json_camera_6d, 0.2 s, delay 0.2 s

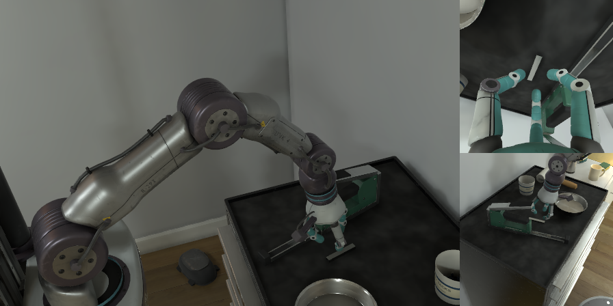R 211 173 1074, 28 74 61, -31 -54 79, 37, tips 0 -25 123, 22 13 123, -22 12 123. Camera 837, -11 -81 -57
{"arm": {"position": [0.211, 0.173, 1.074], "rotation": [-0.910, 0.408, -0.074, -0.305, -0.538, 0.786], "gripper": 0.037, "thumb": [0.000, -0.025, 0.123], "index": [0.022, 0.013, 0.123], "middle": [-0.022, 0.012, 0.123]}}

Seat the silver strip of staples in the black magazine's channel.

{"arm": {"position": [0.208, 0.167, 1.072], "rotation": [-0.871, 0.368, -0.326, -0.476, -0.462, 0.748], "gripper": 0.037, "thumb": [0.000, -0.025, 0.123], "index": [0.022, 0.013, 0.123], "middle": [-0.021, 0.013, 0.123]}}
